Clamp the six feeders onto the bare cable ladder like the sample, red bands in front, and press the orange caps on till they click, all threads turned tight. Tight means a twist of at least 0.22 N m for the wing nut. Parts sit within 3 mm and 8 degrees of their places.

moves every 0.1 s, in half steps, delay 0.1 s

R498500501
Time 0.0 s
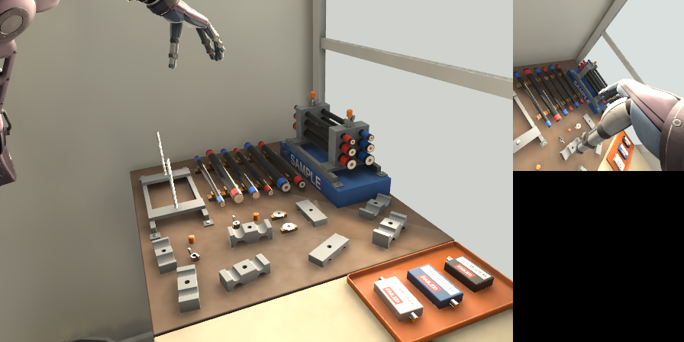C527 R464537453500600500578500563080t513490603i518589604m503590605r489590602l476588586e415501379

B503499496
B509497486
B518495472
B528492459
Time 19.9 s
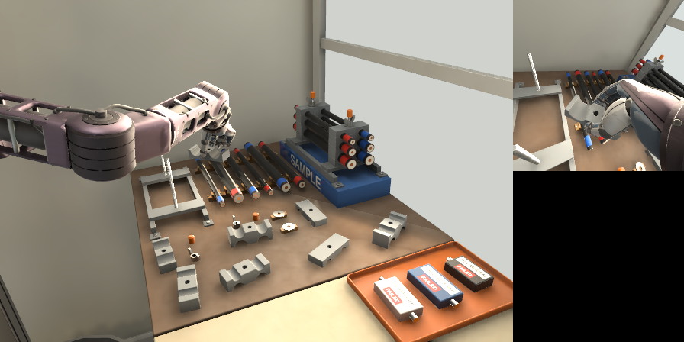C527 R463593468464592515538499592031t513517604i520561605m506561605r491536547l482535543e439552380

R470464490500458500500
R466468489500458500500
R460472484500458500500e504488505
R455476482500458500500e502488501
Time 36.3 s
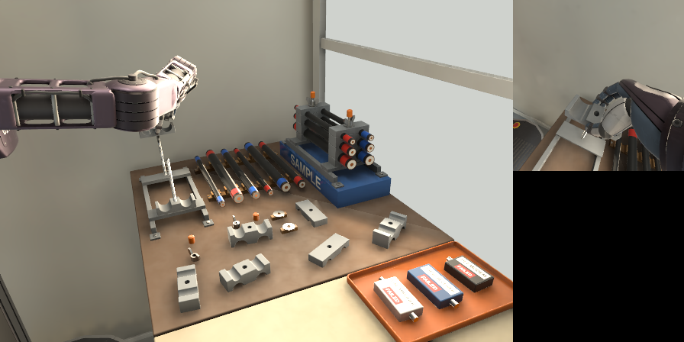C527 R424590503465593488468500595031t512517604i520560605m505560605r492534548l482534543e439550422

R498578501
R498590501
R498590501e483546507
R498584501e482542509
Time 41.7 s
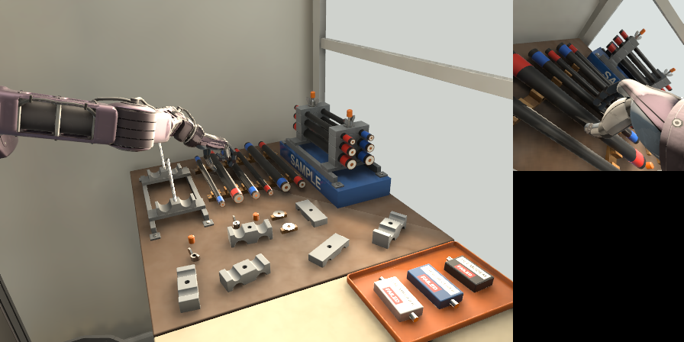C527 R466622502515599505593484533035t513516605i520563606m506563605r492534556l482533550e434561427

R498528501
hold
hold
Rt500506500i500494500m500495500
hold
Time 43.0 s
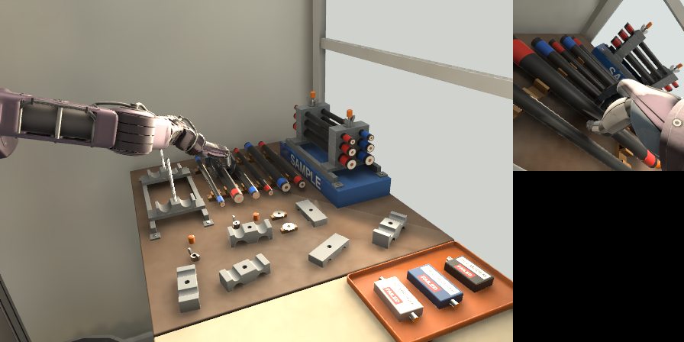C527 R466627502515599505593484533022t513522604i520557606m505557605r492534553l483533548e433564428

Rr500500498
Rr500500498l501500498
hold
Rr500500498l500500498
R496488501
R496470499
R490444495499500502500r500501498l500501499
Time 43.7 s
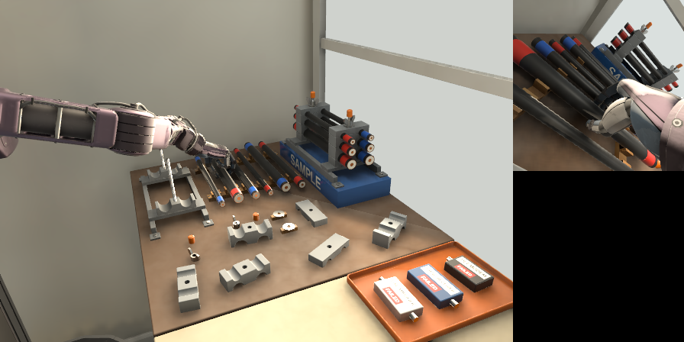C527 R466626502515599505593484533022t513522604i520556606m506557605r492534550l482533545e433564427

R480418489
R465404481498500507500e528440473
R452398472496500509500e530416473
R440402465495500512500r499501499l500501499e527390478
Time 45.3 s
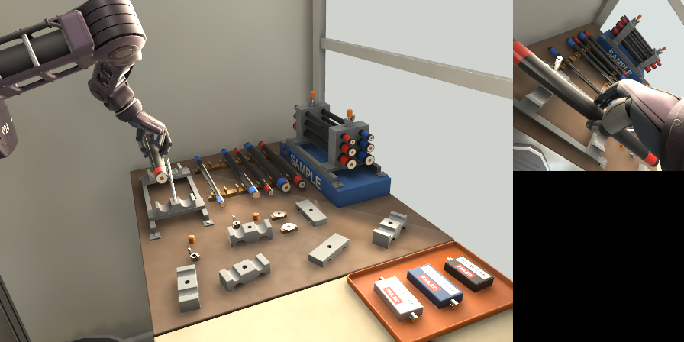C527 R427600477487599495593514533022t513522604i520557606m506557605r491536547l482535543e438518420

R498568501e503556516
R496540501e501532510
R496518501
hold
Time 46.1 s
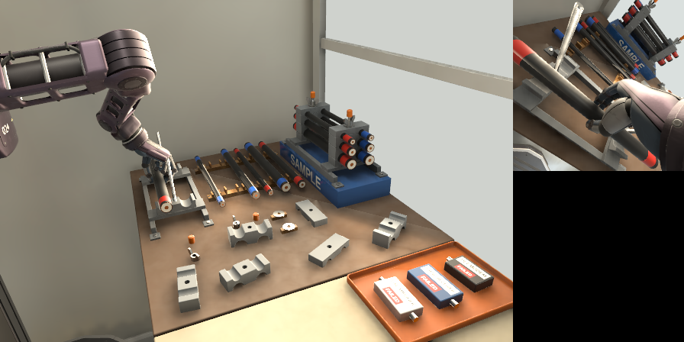C527 R426616477487599495593514533022t513522604i520556605m506557605r491536547l482535543e439530424

R496524501
R498524501t502516496i499491498m499492497
R498514501t500505499i500497499m500497499
Rt500499500i500501500m500501500
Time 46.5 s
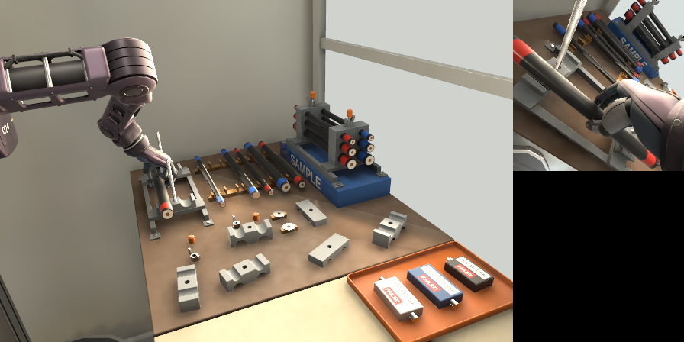C527 R426620477487599496593514534022t513522604i520557606m506557605r491536547l482535543e439534424

Rt500497500i500503500m500503500
Rt500496500i500505500m500505500
Rt500494500i500507500m500506500r500498502l500498502
R498500501t500496500i500504500r500499503l501498503
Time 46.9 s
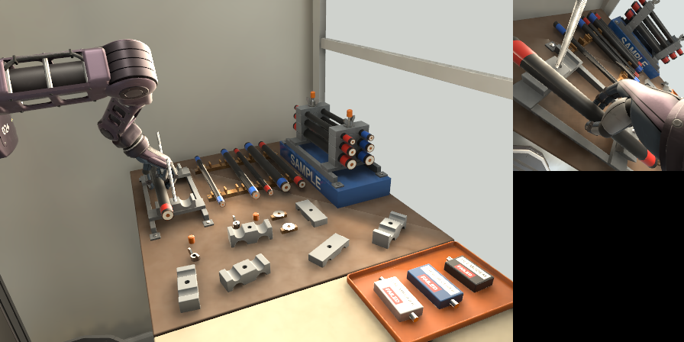C527 R426620477487599496593514534028t513519605i520560606m506560605r491536547l482535543e439534424

Rm500502500r500498506l500499505
Rl500500503
Rr500500503l500500502
Rr500500502l500500501
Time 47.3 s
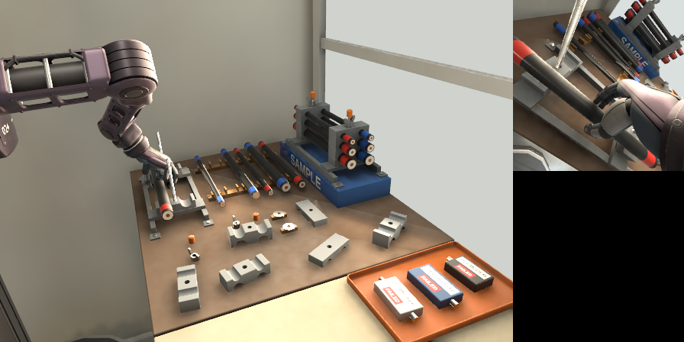C527 R426620477487599496593514534037t513515605i520564606m506564606r492534553l482533548e439535424

Rr500500502l500500501
Rl500500501
Rl501500501
R501490504
R504472507
R517456524503500495500l500500501
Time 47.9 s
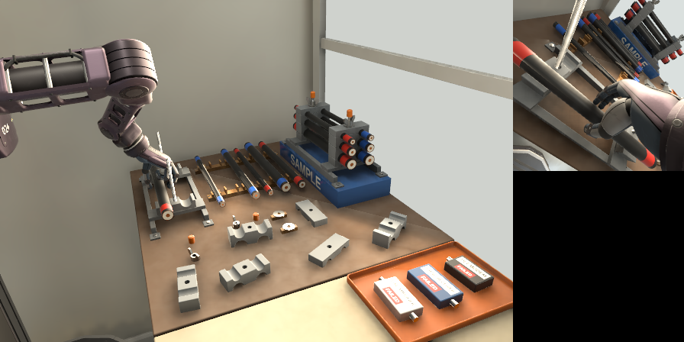C527 R427619478487599496593514534037t513515605i520564606m506564606r492534555l482533549e439534424

R534450546503500489500e491464519
R550452567506500484500e485466534
R557456575505500482500
R550474565506500484500
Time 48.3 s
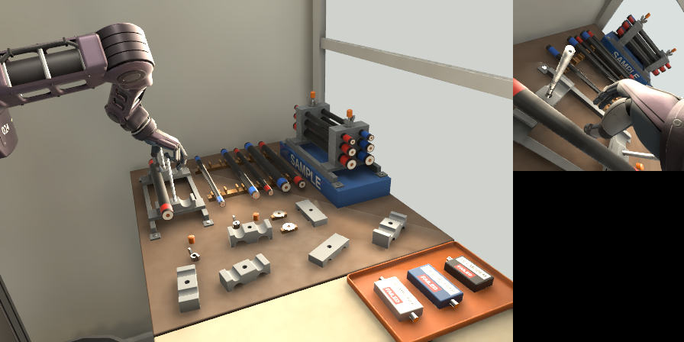C527 R434610487494600499594506534037t513515605i520564606m506564606r492534555l482533550e438528427

R531502543503500489500
R512520519
R504516507501500498500
hold
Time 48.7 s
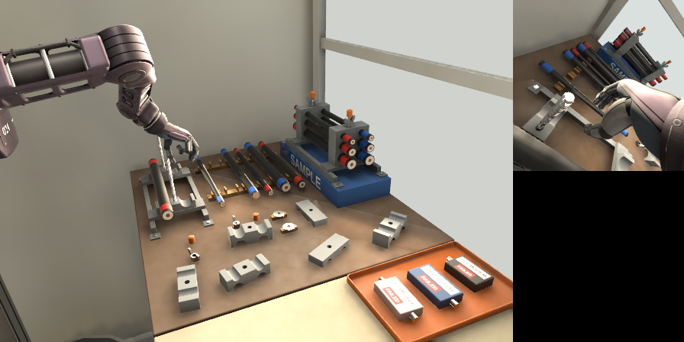C527 R440611494500600500594500534037t513515605i520564606m506564606r492534555l482533550e436529432

hold
hold
B504499500
B514496500
R500500500 B528492500
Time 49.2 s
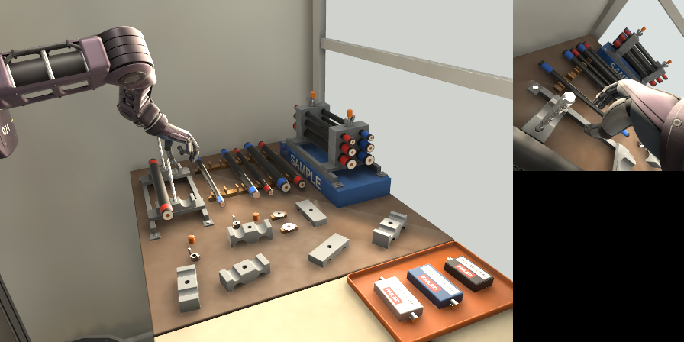C527 R441611495501600501594499534037t513515605i520564606m506564606r492534555l482533550e436530432

B541487500
B551484500
B556483500
B556483500
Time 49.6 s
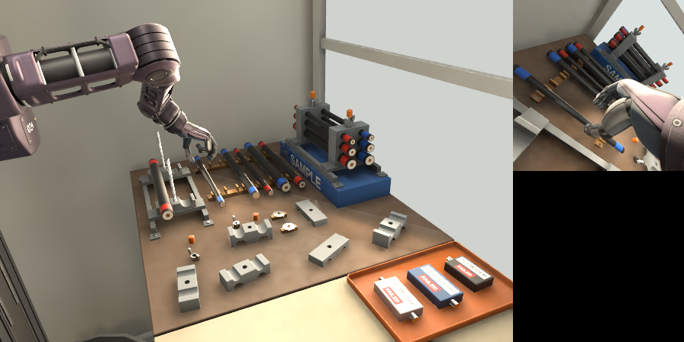C527 R456611495501600501594499534037t513515605i520564606m506564606r492534555l482533550e452530433

B551484500
B543487500
B530491500
B516496500
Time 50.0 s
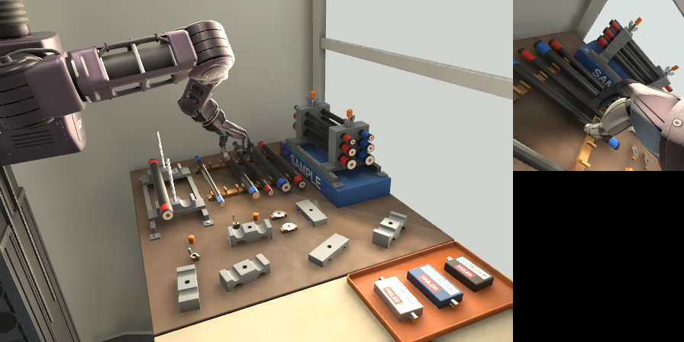C527 R480611496500600501594499534037t513515605i520564606m506564606r492534555l482533550e474530434

hold
hold
hold
hold
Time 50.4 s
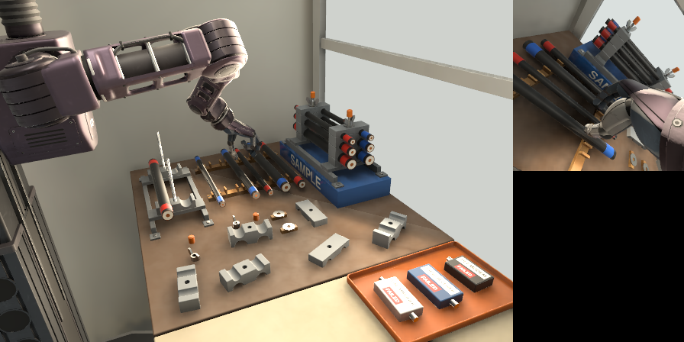C527 R483611496501600501594499534037t513515605i520564606m506564606r492534555l482533550e478530434

hold
hold
hold
hold
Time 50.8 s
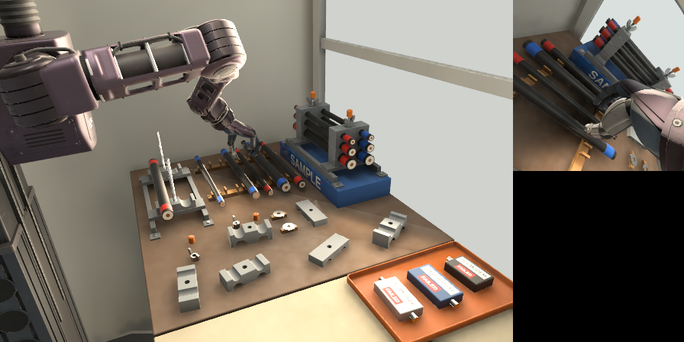C527 R483611497501600501594499534037t513515605i520564606m506564606r492534555l482533550e478530434

R505502511501500498500t500501500i500499500
R517508524502500493500e497524511
R529514542504500491500e498550513
R538518552504500486500
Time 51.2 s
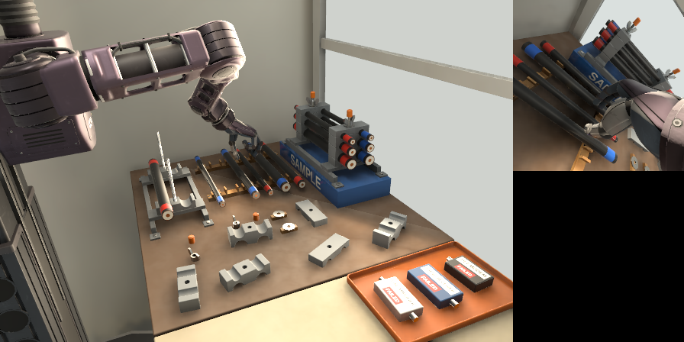C527 R485611498502600501594497534036t513515605i520563606m506564606r492534555l482533550e478531435

R541522557504500486500e489576518
R541520557504500484500e483580521
R534518544505502488500e485574513
R523510531504500491500e486548510
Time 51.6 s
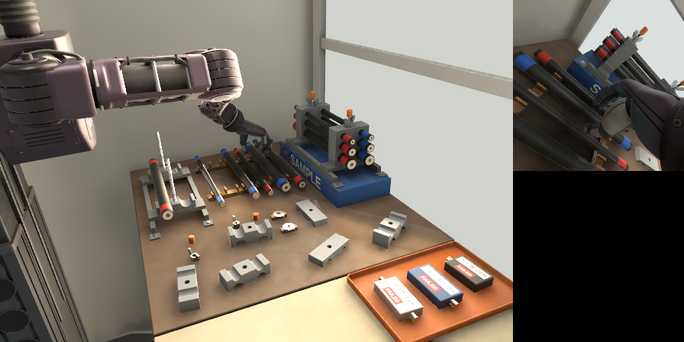C527 R493615509511599503594489533035t513515605i520563606m506564606r492534555l482533550e476545438

R511506516503500495500e493528504
hold
R499500502
hold
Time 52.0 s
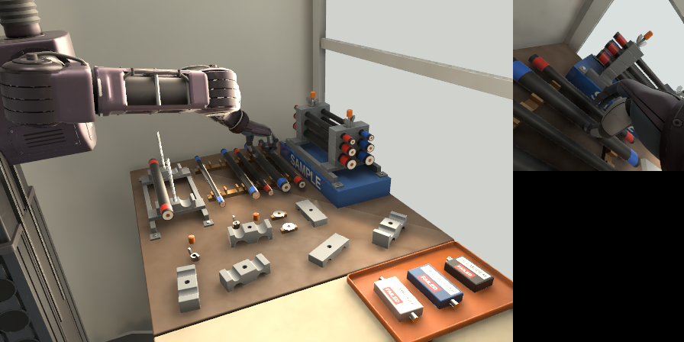C527 R496617513514599505593485533035t513515605i520563606m506564606r492534555l482533550e474551440

hold
R500518500e496522499
R504536499499500498500e491544496
R504548499e486558494
R502544499e484554496
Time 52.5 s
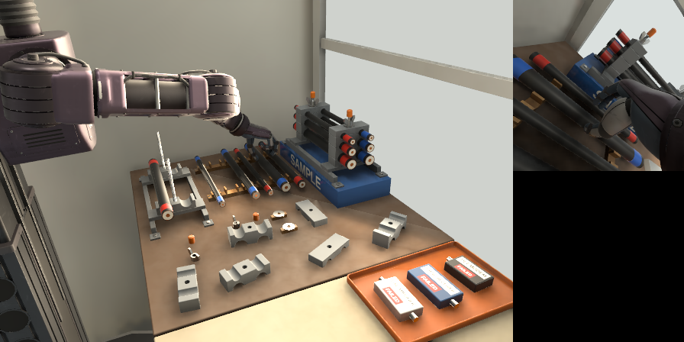C527 R497620513515599505593484533035t513515605i520563606m506564606r492534555l482533550e473555440

R498530501
hold
hold
Rt500505500i500494500m500494500
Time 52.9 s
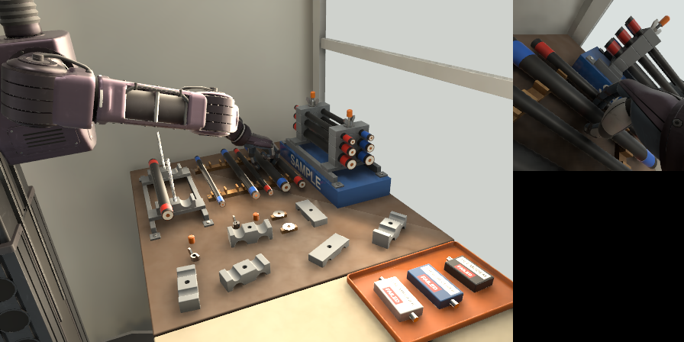C527 R497626513515599505593484533035t513515605i520563606m506564606r492534555l482533550e471562439

hold
Rt499505500i500494500m500494500
Rt499504500i500494500m500494500
Rt500499500i500498500m500494500
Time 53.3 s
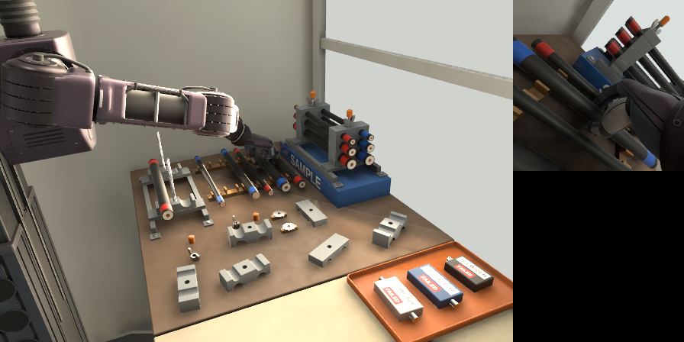C527 R497626513515599505593484533026t513519605i520558606m506558606r492534555l482533550e471562439

Rt500504499i499497499m499498499
Rt501513497i499494498m499496498r500500499l500500499
Rt502522494i499491497m499493496r500500497l501500498
Rt502523493i499489497m500491496
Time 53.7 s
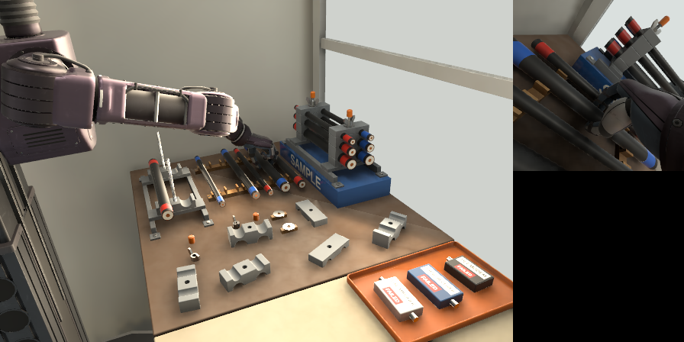C527 R497626513515599505593484533025t513518605i520556606m505556606r492534555l482533550e471562439

Rm500490496l501500498
Rr500500498l500500498
Ri498488496r500500498
Rr500500498l500500498
hold
R498488499i498489497r500500498l500501498
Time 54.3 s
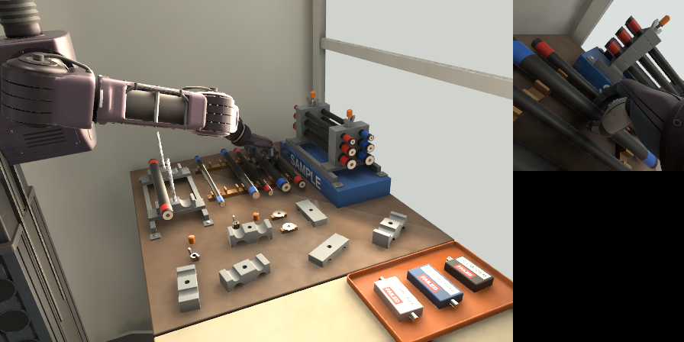C527 R497627513515599505593484533022t513521604i520555605m506556605r492534551l482533546e471562439

R495470497e508498485
R483448492499500502500e513500473
R465428481498500507500r500501498l500501498e523476472
R441426469497500511500e531442477
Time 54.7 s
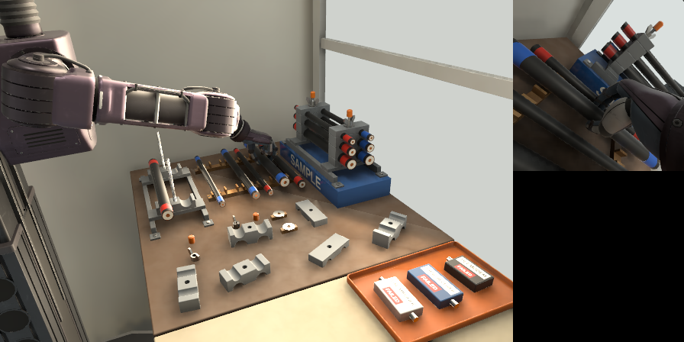C527 R496622513515599505593485533022t513521604i520556606m506556605r492534549l482534544e473562437

R419438459494500516500e531412485
R403458451492500521500e522402498
R395472447490500522500r500501499e513404502
R394484443490502522500e505416509
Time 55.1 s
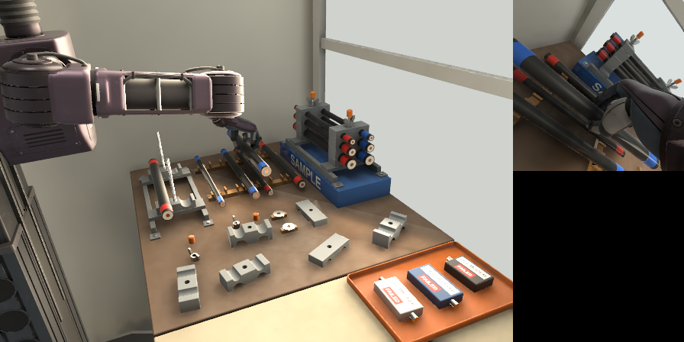C527 R482610505505600502594494534022t513521604i520556606m506556605r492535547l482535543e478548434

R392492442490500524500e496426514
R392504442490500524500
R394512443490500524500
R399526446492502521500e494504514
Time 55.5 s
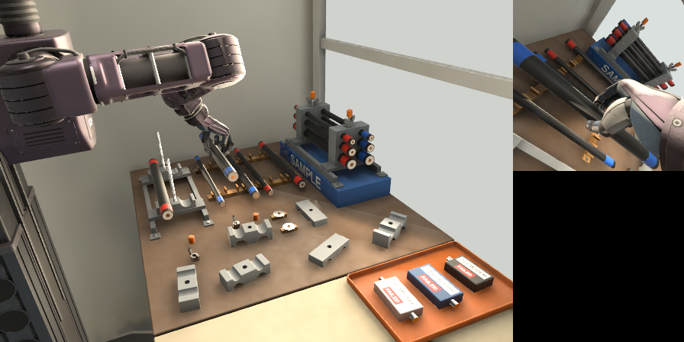C527 R462608495491600497594510534022t513521604i520556606m506556605r492535547l482535543e478535435

R406528450492500521500e491504519
R419528459492500517500e491506519
R439522468494500514500e493514512
R461512482
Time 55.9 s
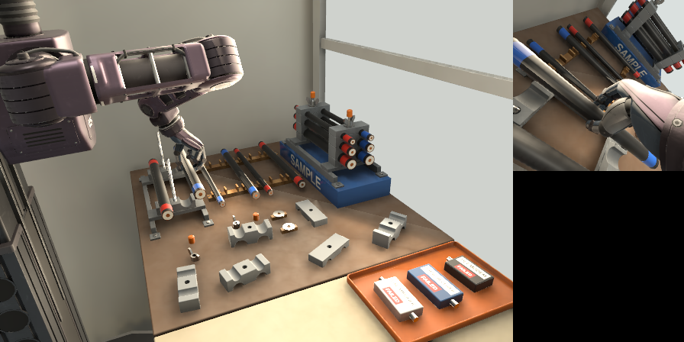C527 R444613484478597492591524533022t513521604i520556606m506556605r492535547l482535543e477537438

hold
R493502498
hold
hold
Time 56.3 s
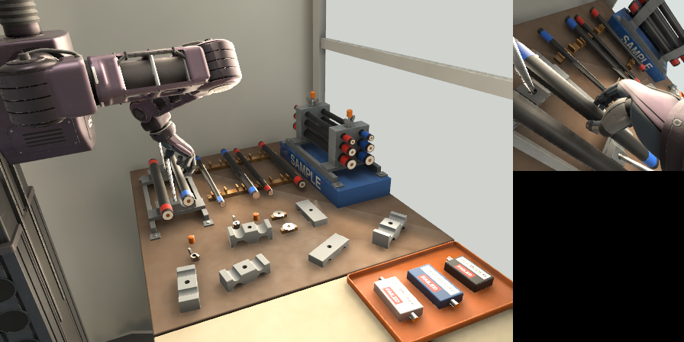C527 R439615482475596491591527532022t513521604i520556606m506556605r492535547l482535543e476539439

R500510500501500502500
R500520500503500503500
R500526500e502532491
R498524501t500516495i499491497m499493497e500532494
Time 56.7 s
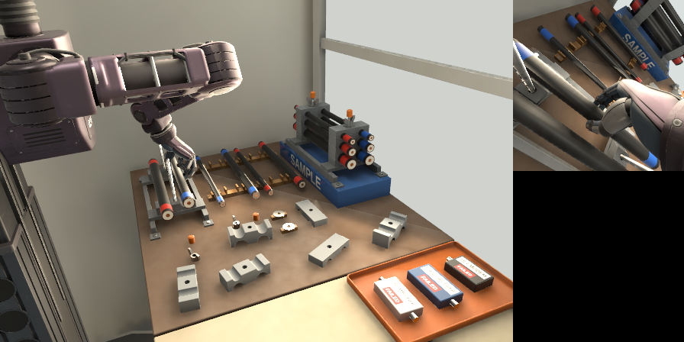C527 R439617482474596491590528532022t513521604i520556606m506556605r492535547l482535543e476540439

R499516502t500506499i500497499m500497499
Rt500499500i500501500m500501500
R498500501t500497500i500503500m500503500
Rt500495500i500505500m500505500
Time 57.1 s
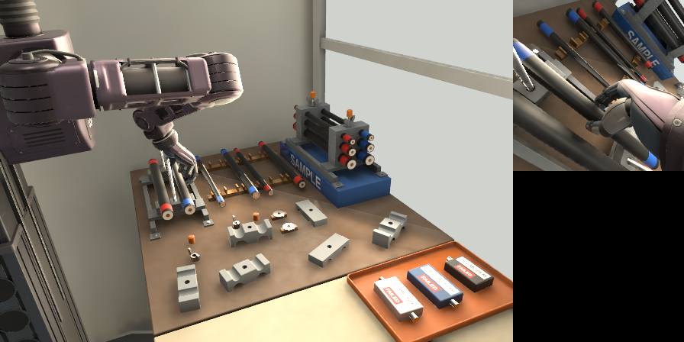C527 R439621482473596492590528533024t513520605i520557606m506557605r492535547l482535543e476544438

Rt500494500i500508500m500507500r500500503l500499503
Rt500497500i500505500m500505500r500499503
Rr500499506l501498505
Rr500500504l500500503
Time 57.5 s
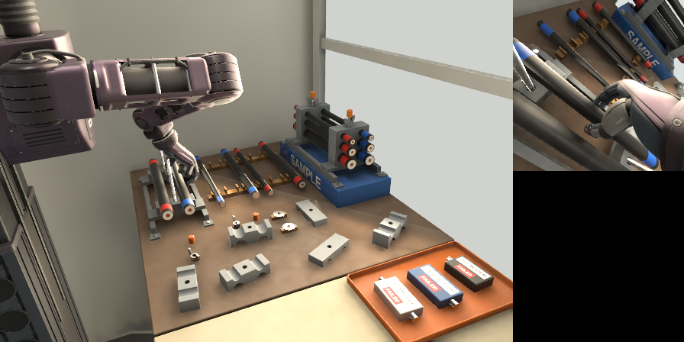C527 R439620482473596492590528533037t512514605i520564606m505563605r492535549l482534545e476544438

Rr500500502
Rr500500502l500500501
Rl500500501
hold
Rr500500502l500500501
R500490500500502500500l501499502
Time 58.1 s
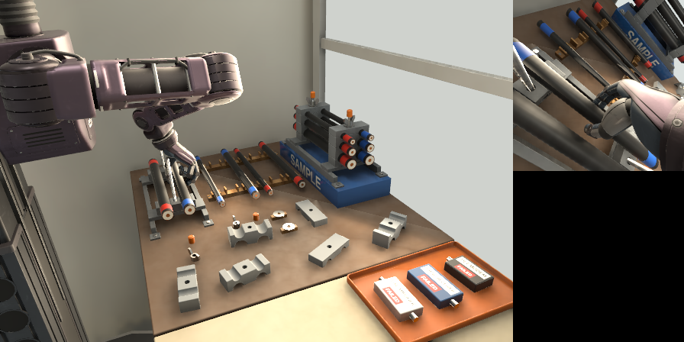C527 R439620482473596492590528533037t512515604i520564606m505564605r492534554l482534548e476544438

R502472499e502476499
R513450494502504499500t500495500i500505500m500505500e509448489
R533432484503508497500e512408478
R560436470507516494500t500496500e514390461
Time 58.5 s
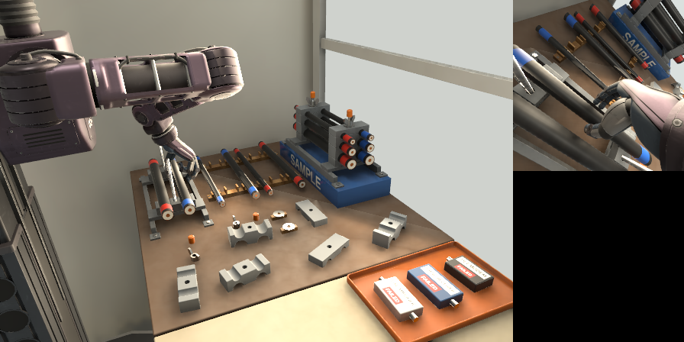C527 R439617482473596492591528532037t512515604i520564606m505564605r492534556l482533550e477540437

R586458459508522491500e518414439
R600486450508526491500e523458421
R610500447510528491500e525490407
R610506447510528491500e521500408
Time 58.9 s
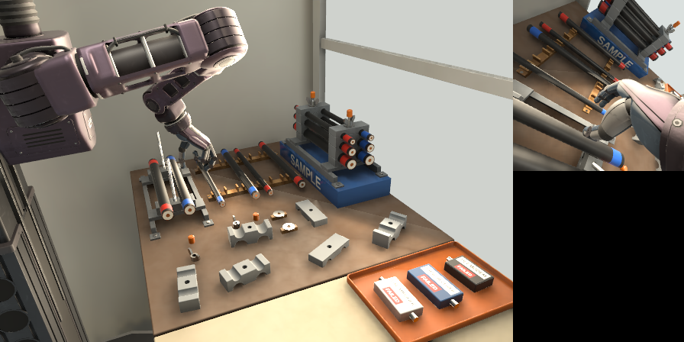C527 R455607475477597501595522520046t512510604i520569606m505569605r492534556l482533550e481524426

R608508448509528489500e519504407
R606508449509528489500
R606510449509528489500
R608510448511528488500
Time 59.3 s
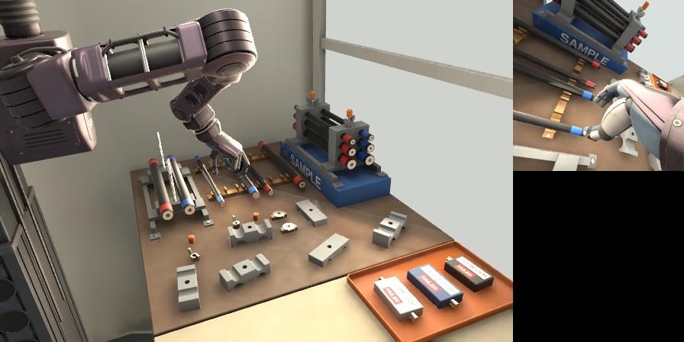C527 R474608466483598510598516506046t512510604i520569606m505569605r492534556l482533550e484525408

R608510448511528488500
R606508450511528488500
R605506451509528489500e495530433
R606508450509528489500e493534442
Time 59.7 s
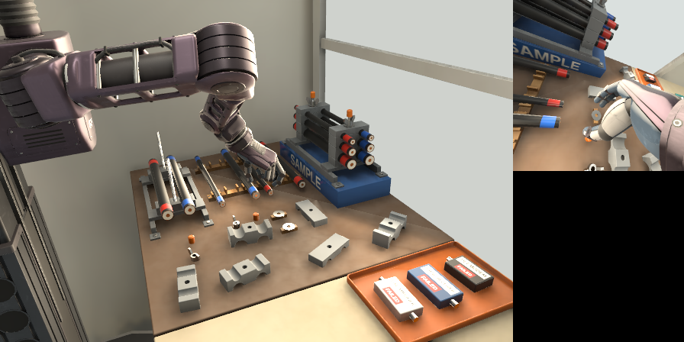C527 R498610455494598521599509486046t512510604i520569606m505569605r492534556l482533550e485528394

R606508449510528491500e492536452
R606508450512528490500
R605506451511528488500
R606508450511528488500
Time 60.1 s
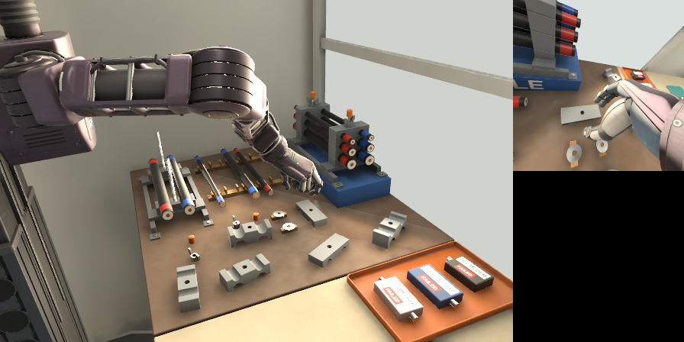C527 R519612445504596527595505468046t512510604i520569606m505569605r492534556l482533550e483534384

R606508450509530489500
R606508450509530489500e503524510
R605506451509528489500e503520516
R603508452511528488500e505528524
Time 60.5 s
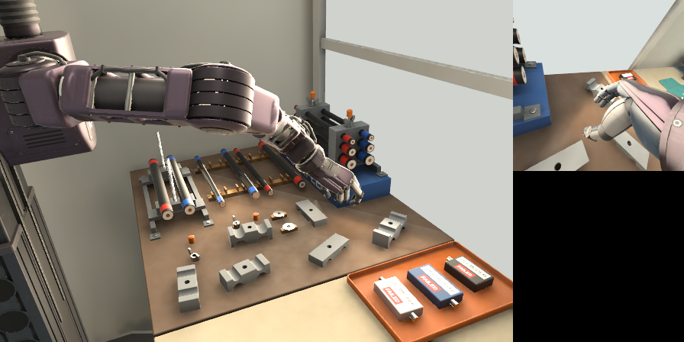C527 R541614436516593532587502451046t512510604i520569606m505569605r492534556l482533550e483539383

R597506455509526489500e505532532
R578514467508520491500e504536536
R550520479505514494500
R524522491503508495500
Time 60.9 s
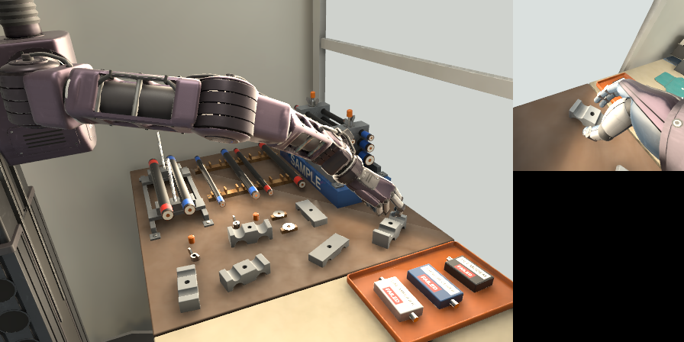C527 R558616427526590534578500438046t512510604i520569606m505569605r492534556l482533550e484545388

hold
hold
hold
hold
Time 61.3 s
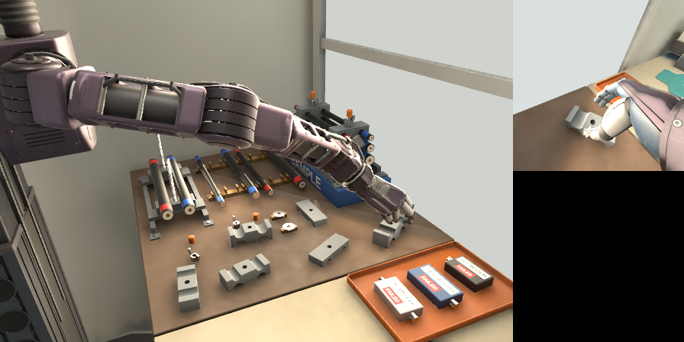C527 R564619425530589534575500434046t512510604i520569606m505569605r492534556l482533550e484548391

hold
hold
R497498503
hold
R497498503
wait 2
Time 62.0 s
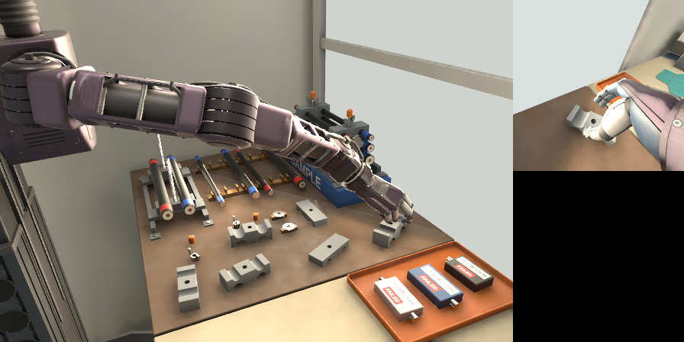C527 R563619425530589534575500434046t512510604i520569606m505569605r492534556l482533550e484548391

R497516497
R496534493
R496546495501502502500
R498542499
R498528501
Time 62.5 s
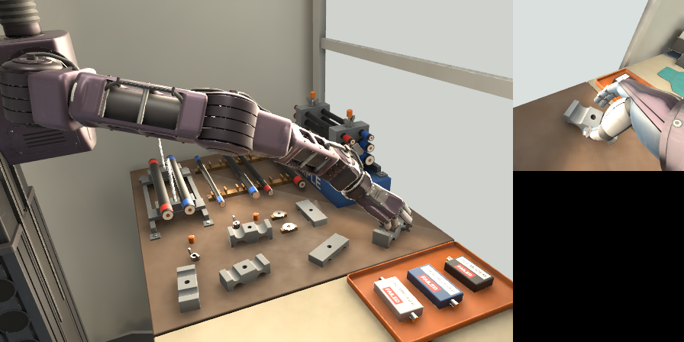C527 R563624424530589534575500434046t512510604i520569606m505569605r492534556l482533550e483552392

hold
Rr500499500
Rt500506500i500495500m500495500
hold
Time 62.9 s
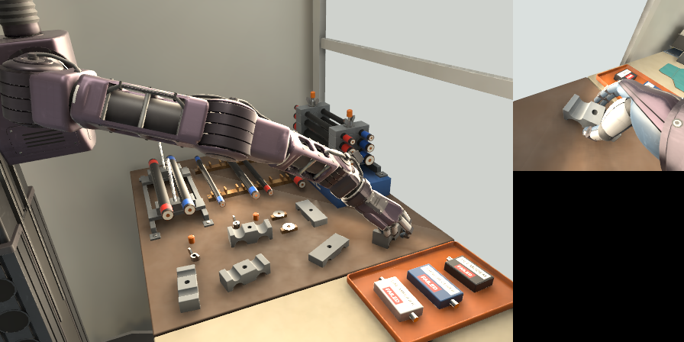C527 R563627424530589534575500434046t512510604i520569606m505569605r492534555l482533550e483555394

Ri500495500m500495500
Rt500499500i500494500m500495500
Ri500494500m500495500
Ri500494500m500495500
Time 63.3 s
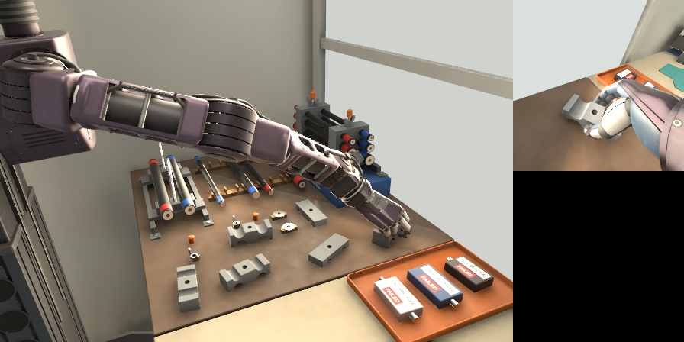C527 R563627424530589534575500434037t512514605i520564606m505564605r492534555l482533550e483555394

Ri500494500m500495500
Ri500499500m500494500
Rt501508499i500496499m500497499l500500499
Rt501515498i499494498m500496498r500501498l500500498
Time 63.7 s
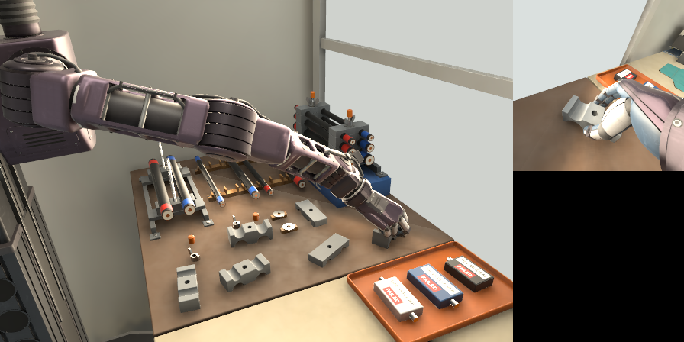C527 R563627424530589534575500434034t512511605i520558606m505558606r492533555l482533550e483555394

Rt502521496i499491497m499493496r500500497
Rl501500498
R496502501t502520496i499490497m499491497r500500498l501500498
Rt501520496m500492498r500500498
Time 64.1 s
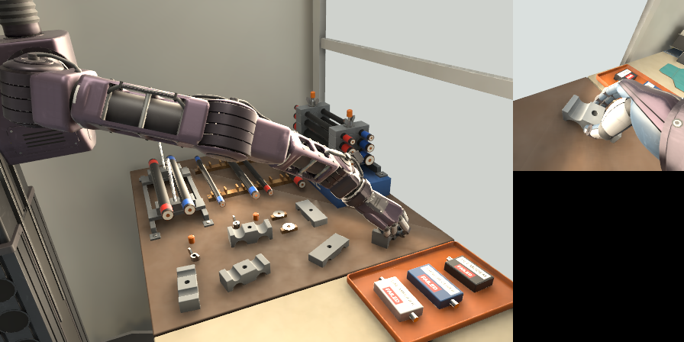C527 R563628424529589534575500434031t513514604i520557605m505557605r492534553l482533548e483555394

Rr500500498l500500498
hold
R496492501r500500498l500500498
R492474502499498498500
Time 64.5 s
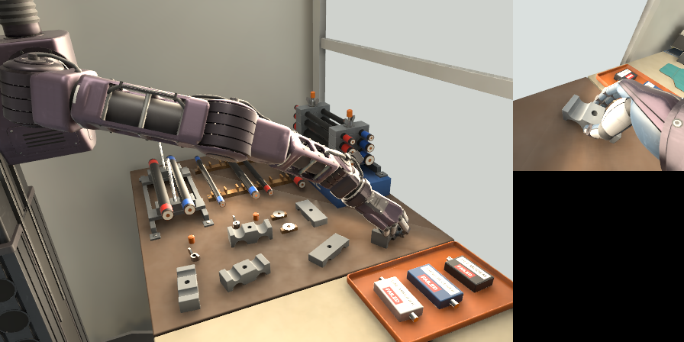C527 R563628424529589534575501434031t513513604i520557605m505557605r492534551l482533546e483555394

R485448504499490498500t500518497i499492499m500494498r500500498l500501498e503454462
R467430509500480500500t501515498i499493499m500494498r500501498e500434442
R449430511500470500500t501516497
R435446515500462500500t502517496i499491497m499492497l500501499
